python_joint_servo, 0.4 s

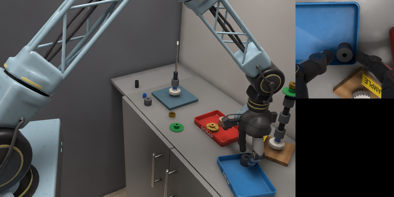R joints -31 45 -24 98 26 41 -92, 737 163 850, 1 0 -100, 8 100 0, 40, tips 0 -33 176, 30 125 157, 0 31 178, -30 125 157. Torso joints 480. Camera 276 -498 1514, 17 83 -53, 98 -20 1
arm.servo_j([-0.540, 0.788, -0.422, 1.718, 0.452, 0.723, -1.599])
arm.gripper.move(0.040)
arm.move_thumb(0.000, -0.033, 0.176)
arm.move_index(0.030, 0.125, 0.157)
arm.move_middle(0.000, 0.031, 0.178)
arm.move_ring(-0.030, 0.125, 0.157)
torso.move(0.480)

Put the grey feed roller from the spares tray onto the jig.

arm.servo_j([-0.540, 0.787, -0.422, 1.719, 0.452, 0.722, -1.600])
arm.gripper.move(0.030)
arm.move_thumb(0.000, -0.027, 0.176)
arm.move_index(0.030, 0.124, 0.157)
arm.move_middle(0.000, 0.025, 0.178)
